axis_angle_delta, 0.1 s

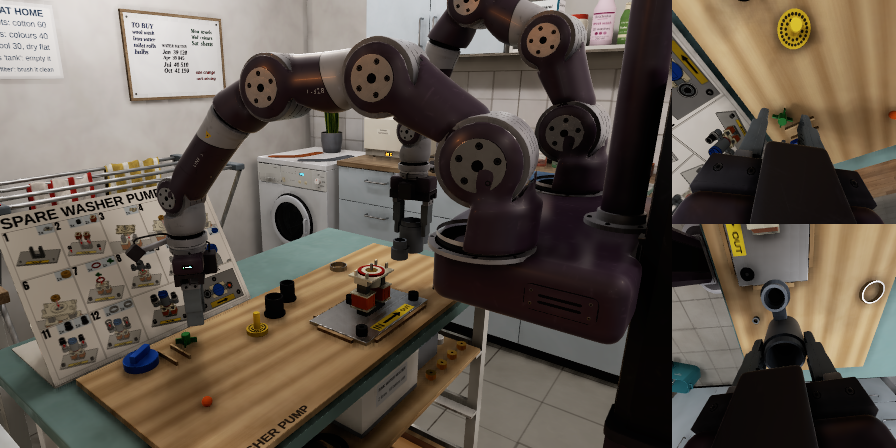R 380 -189 147, 0 0 -100, 99 11 0, 55. L 550 288 72, -1 -1 -100, -78 62 0, 44. Base. Camera -159 744 482, 61 -74 -29, -77 -63 -1

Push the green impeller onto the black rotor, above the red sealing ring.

right position: 0.0 0.0 0.0; gripper: 4.0
left position: 1.2 2.0 -1.0; rotation: 0.09 -0.19 -0.98 2.7
base: 0.0 0.0 0.0
